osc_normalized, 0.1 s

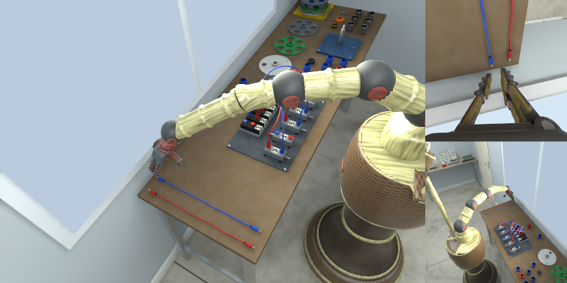R 931 231 955, 44 4 -90, 30 94 18, 23. Base. Camera 378 822 2012, 27 -57 -78, -95 -30 -11

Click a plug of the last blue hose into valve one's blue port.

[-0.002, -0.004, -0.031, 0.009, -0.006, -0.007, 0.65, 0.000, 0.000, 0.000]
